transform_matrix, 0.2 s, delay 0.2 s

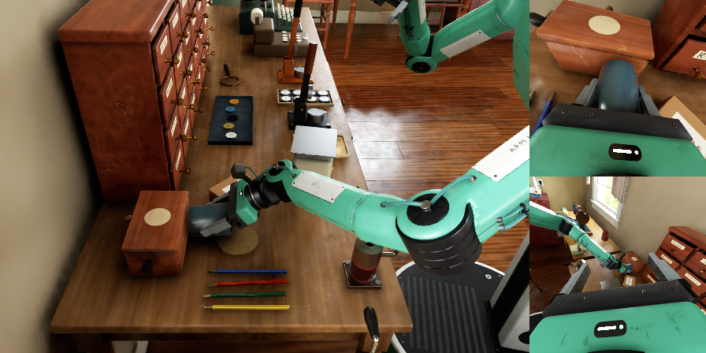R 493 -68 455, 34 91 -23, 89 -24 37, 110. L 780 279 44, 82 19 -54, 24 -97 1, 70. Camera 507 956 723, 16 -78 -61, -97 -22 2
right matrix: -0.286 0.895 0.344 0.493 0.330 -0.245 0.912 -0.068 0.900 0.374 -0.225 0.455; gripper: 0.110
left matrix: 0.526 0.237 0.817 0.780 0.137 -0.971 0.194 0.279 0.839 0.010 -0.543 0.044; gripper: 0.070

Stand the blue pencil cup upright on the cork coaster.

right matrix: -0.287 0.894 0.344 0.493 0.330 -0.245 0.912 -0.069 0.899 0.375 -0.225 0.455
left matrix: 0.646 0.329 0.689 0.763 0.287 -0.941 0.180 0.276 0.707 0.082 -0.702 0.075; gripper: 0.059
